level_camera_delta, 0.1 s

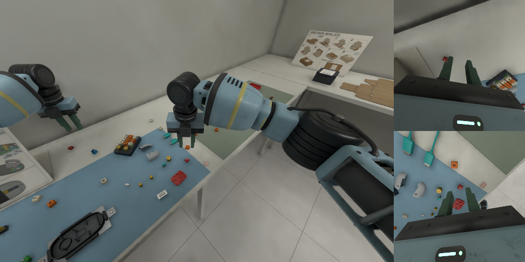R -36 374 334, -2 100 0, 100 2 0, 30. L -501 378 427, -1 100 0, 97 1 25, 30. Base. Head 0 43. Camera 458, 0 68 73, 100 0 0

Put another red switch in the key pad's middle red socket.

R500514497500509500500 L499502495500490503503 B500500500 E500500
